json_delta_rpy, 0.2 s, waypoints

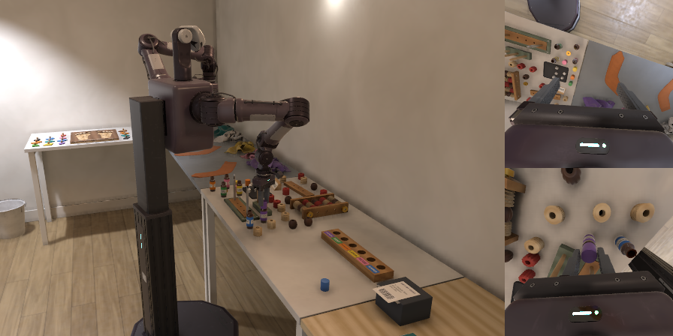R 343 -155 97, 0 0 -100, -93 -36 0, 33. L 372 397 444, 0 0 -100, 0 100 0, 110. Base. Camera -655 -1621 809, 51 80 -30, 84 -54 0

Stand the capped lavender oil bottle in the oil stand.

{"right": {"position": {"x": 0.4, "y": 0.7, "z": -0.4}, "rotation": {"roll": 0.0, "pitch": 0.1, "yaw": 0.4}, "grip": 0.00}, "left": {"position": {"x": 0.2, "y": -0.2, "z": -0.2}, "rotation": {"roll": 0.1, "pitch": -0.1, "yaw": 0.0}}, "base": {"forward": 0.1, "left": -0.1, "turn_left": 0.0}}
